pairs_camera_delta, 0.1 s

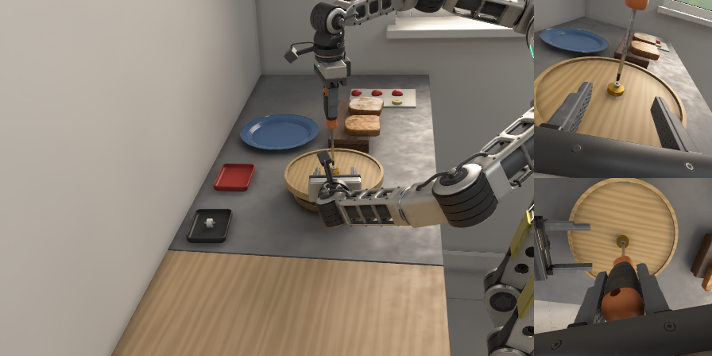R 146 -160 1446, 7 86 50, -17 -48 86, 33. L 158 -11 1447, 12 -35 93, 99 -2 -13, 70. Base. Camera 1686, -7 -86 -50

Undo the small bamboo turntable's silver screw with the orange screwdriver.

R: position x=+0 y=-1 z=+1 rotation rx=+2.1 ry=+25.2 rz=+14.7 grip=-10 | L: position x=+0 y=+0 z=+0 | base forward=+0 left=+0 turn_left=+0.0
